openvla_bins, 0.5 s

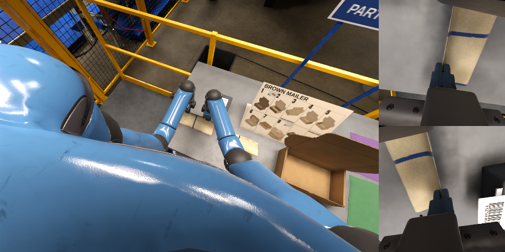R 114 -46 903, 0 40 92, 41 -84 37, 2. L -10 -95 923, 0 40 92, -41 84 -37, 2. Base. Camera 868, 0 -40 -92

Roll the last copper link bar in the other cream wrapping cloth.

131 130 152 127 128 130 11 132 130 152 128 128 128 11 128 128 128
